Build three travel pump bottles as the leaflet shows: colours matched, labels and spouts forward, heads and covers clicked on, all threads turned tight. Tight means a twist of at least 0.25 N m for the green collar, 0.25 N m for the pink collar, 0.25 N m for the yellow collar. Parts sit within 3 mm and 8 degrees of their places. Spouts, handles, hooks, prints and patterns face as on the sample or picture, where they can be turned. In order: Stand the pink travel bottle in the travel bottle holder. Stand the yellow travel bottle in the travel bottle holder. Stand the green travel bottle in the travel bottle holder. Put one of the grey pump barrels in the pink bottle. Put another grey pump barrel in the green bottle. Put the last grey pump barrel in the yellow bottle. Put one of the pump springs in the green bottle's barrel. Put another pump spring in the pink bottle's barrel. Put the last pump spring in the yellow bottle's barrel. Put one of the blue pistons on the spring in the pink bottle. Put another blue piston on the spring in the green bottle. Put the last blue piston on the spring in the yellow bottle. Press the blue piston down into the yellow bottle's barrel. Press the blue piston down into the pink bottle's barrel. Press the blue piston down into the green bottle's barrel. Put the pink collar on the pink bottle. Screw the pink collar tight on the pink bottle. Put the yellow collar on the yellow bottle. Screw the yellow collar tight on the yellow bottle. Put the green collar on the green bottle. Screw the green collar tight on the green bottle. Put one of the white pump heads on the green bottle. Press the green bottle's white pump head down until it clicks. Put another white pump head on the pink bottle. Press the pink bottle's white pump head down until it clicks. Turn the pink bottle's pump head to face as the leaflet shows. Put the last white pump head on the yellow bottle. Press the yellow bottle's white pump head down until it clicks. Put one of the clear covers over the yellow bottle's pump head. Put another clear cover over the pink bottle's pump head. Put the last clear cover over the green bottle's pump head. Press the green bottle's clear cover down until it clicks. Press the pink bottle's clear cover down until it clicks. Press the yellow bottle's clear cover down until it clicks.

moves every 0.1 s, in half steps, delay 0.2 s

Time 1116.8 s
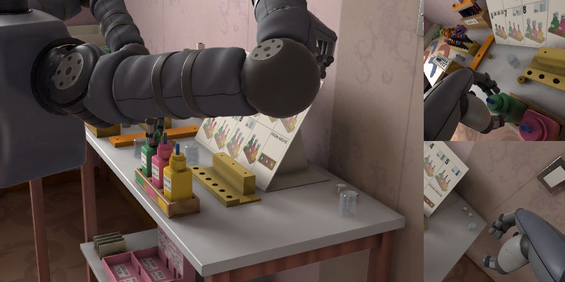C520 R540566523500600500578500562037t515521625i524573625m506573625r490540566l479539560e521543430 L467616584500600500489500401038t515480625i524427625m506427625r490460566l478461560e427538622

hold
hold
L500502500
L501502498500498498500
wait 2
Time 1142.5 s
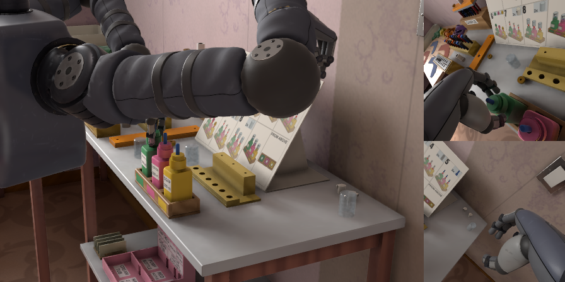C520 R540566523500600500578500562037t515521625i524573625m506573625r490540566l479539560e521543430 L467616584500600500489500401038t515480625i524427625m506427625r490460566l478461560e428538622

hold
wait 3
L502500500500500502500
hold
L500500500
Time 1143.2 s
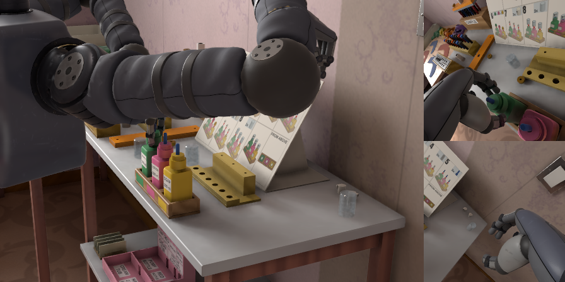C520 R540566523500600500578500562037t515521625i524573625m506573625r490540566l479539560e521543430 L467616584500600500489500401038t515480625i524427625m506427625r490460566l478461560e428538622

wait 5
L498500500
hold
hold
hold
hold
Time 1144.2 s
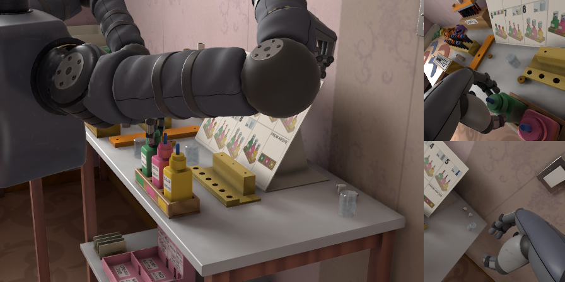C520 R540566523500600500578500562037t515521625i524573625m506573625r490540566l479539560e521543430 L467616584500600500489500401038t515480625i524427625m506427625r490460566l478461560e428538622

hold
L500500500500502498500
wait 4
L502498500
L502498501500498502500
hold
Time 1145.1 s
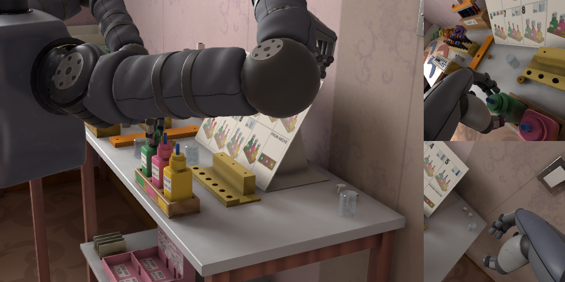C520 R540566523500600500578500562037t515521625i524573625m506573625r490540566l479539560e521543430 L467616584501600500488500401038t515480625i524427625m506427625r490460566l478461560e427538622

hold
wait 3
L498502499
L497502497
hold
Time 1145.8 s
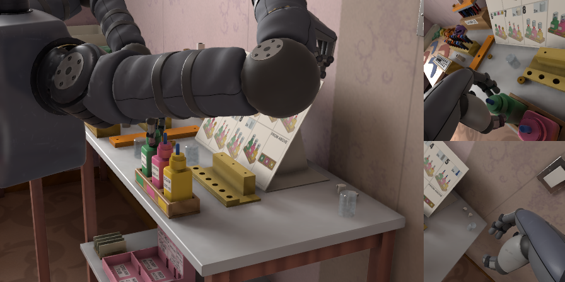C520 R540566523500600500578500562037t515521625i524573625m506573625r490540566l479539560e521543430 L467616584500600500489500401038t515480625i524427625m506427625r490460566l478461560e428538622

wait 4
L500500502
L500498502501500498500
hold
L500500500500500500500
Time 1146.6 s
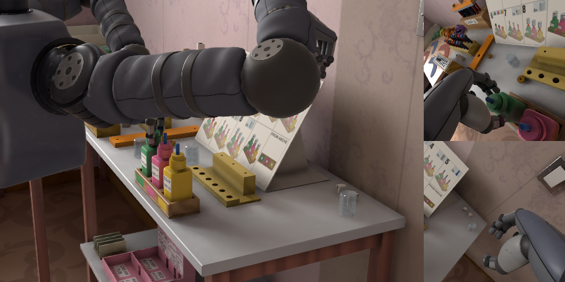C520 R540566523500600500578500562037t515521625i524573625m506573625r490540566l479539560e521543430 L467616584500600500489500401038t515480625i524427625m506427625r490460566l478461560e428538622

hold
hold
hold
hold
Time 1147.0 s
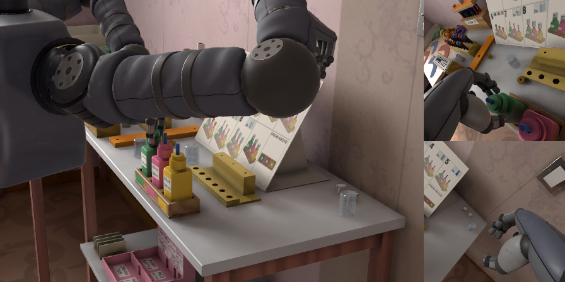C520 R540566523500600500578500562037t515521625i524573625m506573625r490540566l479539560e521543430 L467616584500600500489500401038t515480625i524427625m506427625r490460566l478461560e428538622

hold
hold
hold
L498500500498500500500
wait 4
